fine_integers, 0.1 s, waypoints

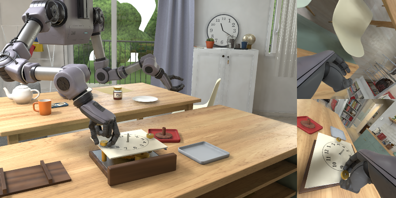R 485 -560 943, -1 -1 -100, 98 20 -2, 28, tips 15 25 124, 22 68 125, 5 68 125, -11 41 64, -27 38 58. L 557 308 998, 84 55 4, -3 -2 100, 17, tips 15 -31 124, 22 -62 125, 5 -63 125, -12 -63 121, -32 -64 109. Base. Camera 891 -1374 1301, -29 93 -23, 95 31 2
48549,-55969,94318,-19861,-24287,291,2760,1506,2516,12416,2233,6771,12502,500,6781,12517,-1139,4059,6398,-2711,3780,5828,55738,30776,99836,8569,15869,16454,1663,1510,-3093,12424,2182,-6239,12523,500,-6272,12544,-1219,-6296,12148,-3156,-6373,10943,0,0,0

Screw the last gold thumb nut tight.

48557,-56062,94533,-12113,-29012,127,2751,1523,2523,12415,2225,6780,12501,500,6678,12511,-1151,4051,6625,-2741,3782,5871,55783,30767,99818,8567,15870,16457,1650,1506,-3059,12428,2144,-6238,12523,500,-6351,12515,-1192,-6289,12146,-3186,-6311,10887,0,-4,-1
